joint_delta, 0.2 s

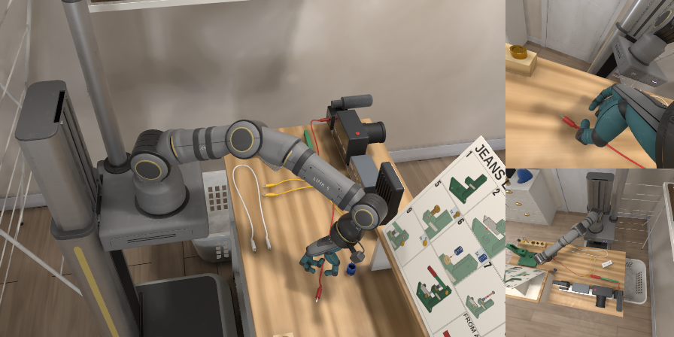R joints 15 63 -42 52 19 99 167, 420 -313 62, 4 -27 -96, -86 47 -17, 11, tips 14 22 90, 14 56 92, 5 36 63. Torso joints 542. Base. Camera 162 -900 1030, 12 70 -70, 99 -17 0

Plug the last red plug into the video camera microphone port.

R514529507486507482501500t500500500i500500500m500500499 B500500500
